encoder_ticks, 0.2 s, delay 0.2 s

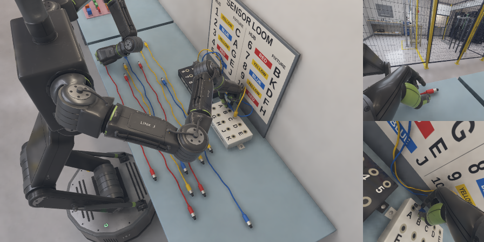R joints 66 35 -74 95 33 -82 52, 573 -175 57, 1 -25 -97, 100 4 0, 1, tips 14 37 124, 16 62 126, 7 44 66, -10 42 59, -21 40 53. L joints 94 44 -135 123 104 -98 -91, 197 342 42, -8 67 -74, 100 2 -9, 12, tips 15 -28 124, 15 -66 125, 6 -44 74, -10 -40 66, -22 -40 59. Torso joints 438. Base. Camera 95 -758 896, 26 55 -79, 91 -42 0
2799,2441,1203,3132,2419,1117,2640,1,14,37,124,16,62,126,7,44,66,-10,42,59,-21,40,53,3116,2553,507,3448,3237,933,1013,12,15,-28,124,15,-66,125,6,-44,74,-10,-40,66,-22,-40,59,438,0,0,2048

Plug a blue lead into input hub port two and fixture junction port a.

2815,2396,1195,3136,2421,1083,2655,0,15,44,123,16,56,125,7,45,66,-10,42,59,-22,41,53,3117,2553,506,3449,3237,933,1012,12,15,-28,124,15,-66,125,6,-44,74,-10,-40,66,-21,-39,59,438,0,0,2048
